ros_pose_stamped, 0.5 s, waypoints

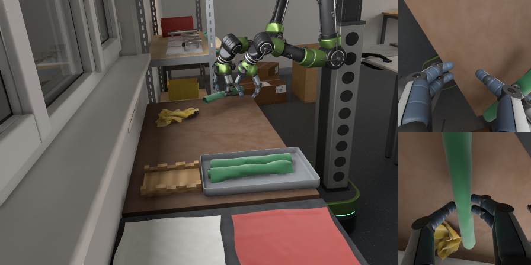R 492 127 882, 0 14 -99, -65 75 11, 25, tips 0 -24 146, 12 18 148, -12 19 148. L 395 248 901, 1 1 -100, 87 -49 0, 40, tips 0 29 145, 12 -28 146, -12 -28 147. Base. Camera 670 1746 1370, -3 -92 -39, -100 6 -7
right_pose: {position: {x: 0.4915, y: 0.1274, z: 0.8816}, orientation: {x: -0.347, y: 0.935, z: 0.066, w: 0.023}}
right_gripper: {position: 0.0253}
right_thumb: {thumb_x: 0.0000, thumb_y: -0.0238, thumb_z: 0.1460}
right_index: {index_x: 0.0115, index_y: 0.0184, index_z: 0.1476}
right_middle: {middle_x: -0.0115, middle_y: 0.0188, middle_z: 0.1479}
left_pose: {position: {x: 0.3954, y: 0.2481, z: 0.9013}, orientation: {x: -0.863, y: -0.505, z: -0.005, w: 0.002}}
left_gripper: {position: 0.0403}
left_thumb: {thumb_x: 0.0000, thumb_y: 0.0293, thumb_z: 0.1454}
left_index: {index_x: 0.0115, index_y: -0.0284, index_z: 0.1462}
left_middle: {middle_x: -0.0115, middle_y: -0.0278, middle_z: 0.1467}
base: {forward: 0.0000, left: 0.0000, turn_left: 0.000}

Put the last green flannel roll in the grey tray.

right_pose: {position: {x: 0.4915, y: 0.1271, z: 0.8823}, orientation: {x: -0.347, y: 0.935, z: 0.066, w: 0.023}}
right_gripper: {position: 0.0106}
right_thumb: {thumb_x: 0.0000, thumb_y: -0.0056, thumb_z: 0.1396}
right_index: {index_x: 0.0115, index_y: 0.0042, index_z: 0.1427}
right_middle: {middle_x: -0.0115, middle_y: 0.0035, middle_z: 0.1427}
left_pose: {position: {x: 0.3954, y: 0.2479, z: 0.9014}, orientation: {x: -0.863, y: -0.505, z: -0.006, w: 0.002}}
left_gripper: {position: 0.0404}
left_thumb: {thumb_x: 0.0000, thumb_y: 0.0289, thumb_z: 0.1448}
left_index: {index_x: 0.0115, index_y: -0.0285, index_z: 0.1462}
left_middle: {middle_x: -0.0115, middle_y: -0.0282, middle_z: 0.1467}
base: {forward: -0.0001, left: 0.0116, turn_left: 0.000}
